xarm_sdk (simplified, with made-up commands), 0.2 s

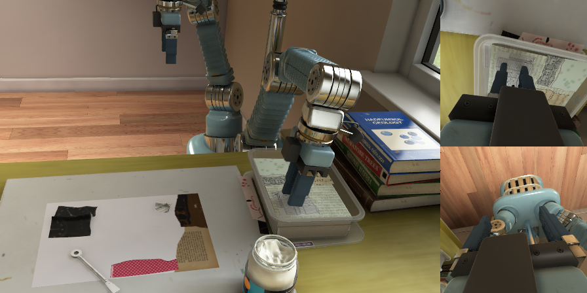R 307 57 881, 0 0 -100, 0 -100 0, 94. L 140 652 810, 14 -1 -99, -5 -100 0, 26. Camera 460 1265 1295, -23 -83 -51, -97 22 8
right.set_servo_cartesian([307.4, 57.1, 881.3, 179.9, 0.1, -0.1])
right.set_gripper_position(850)
left.set_servo_cartesian([139.8, 652.2, 809.7, 180.0, -7.8, -3.0])
left.set_gripper_position(232)

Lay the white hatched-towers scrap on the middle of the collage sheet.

right.set_servo_cartesian([307.4, 57.1, 881.3, 180.0, 0.1, -0.1])
left.set_servo_cartesian([140.4, 652.4, 800.1, 180.0, -7.8, -2.9])
